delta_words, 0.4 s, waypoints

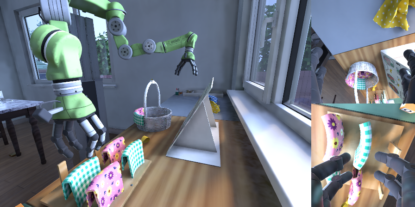R -197 201 339, 6 100 0, -98 6 16, 38, tips 18 -27 146, 18 27 146, -18 27 146, -18 -27 146. L 218 47 1077, -17 97 -20, 75 0 -66, 126, tips 18 74 147, 18 -74 147, -18 -74 147, -18 74 147. Base. Camera 328, -1 24 97, 100 4 0

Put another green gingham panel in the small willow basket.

R left 9 near 33 tipnear 1 cw 4 open 1t500499500i500500500m500500500r500500500 L right 0 B500500500
